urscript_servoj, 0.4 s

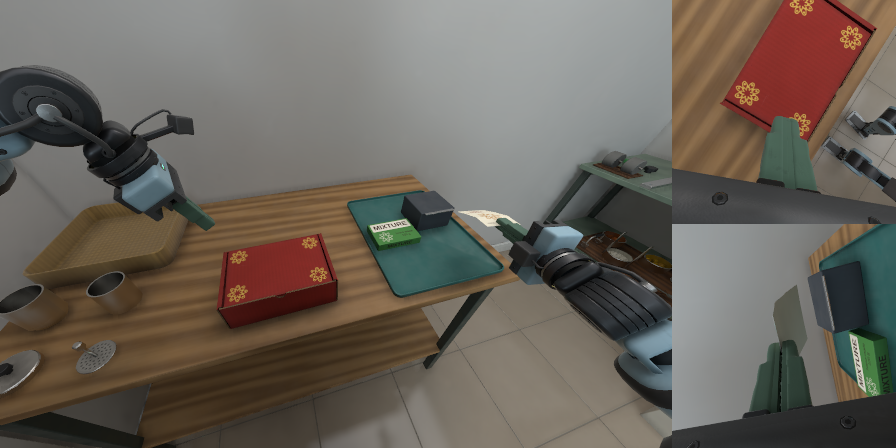R joints 20 55 7 130 10 -40 -42, 543 -400 185, 99 0 -14, -14 0 -99, 0. L joints 139 51 -95 105 -73 75 -6, 527 195 249, 19 -32 -93, -86 -51 0, 0. Torso joints 386. Base. Camera 206 -7 499, 76 -7 -65, -9 -100 0
servoj([0.3465, 0.9652, 0.1202, 2.2740, 0.1787, -0.7054, -0.7397]) # right
rq_move(255) # right
servoj([2.4262, 0.8903, -1.6633, 1.8290, -1.2667, 1.3123, -0.0977]) # left
rq_move(255) # left
set_torso([0.386])
set_base([0.000, 0.000, 0.0000])

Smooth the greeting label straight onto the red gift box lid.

servoj([0.4827, 0.8639, -0.0649, 2.3554, 0.0681, -0.8509, -0.7512]) # right
servoj([2.4118, 0.8736, -1.6715, 1.8172, -1.2883, 1.2938, -0.0730]) # left
set_base([0.000, 0.000, -0.0001])
